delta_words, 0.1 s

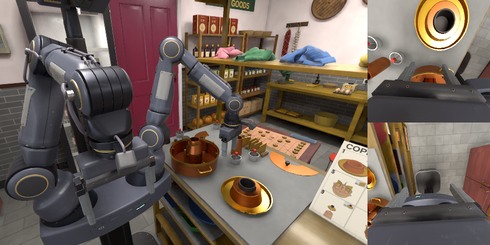R -123 286 269, 0 100 0, -79 0 -61, 110. L 201 436 692, 1 100 0, -70 0 -71, 70. Base. Camera 1458, 0 40 92, 100 1 0

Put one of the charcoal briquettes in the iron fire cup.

R right 0 tipaway 0 L left 27 up 11 away 51 ccw 3 tipleft 1 B500500500
